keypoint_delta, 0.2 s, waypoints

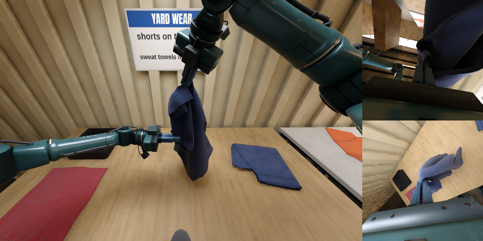R 15 98 385, -26 87 42, 80 44 -41, 4. L -15 317 371, 100 4 0, 0 1 100, 3. Base. Head 0 32. Camera 1421, 0 53 85, 100 0 0

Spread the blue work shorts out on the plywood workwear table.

R504499499504502498496498502 L476465494496538505497539514 B500500500
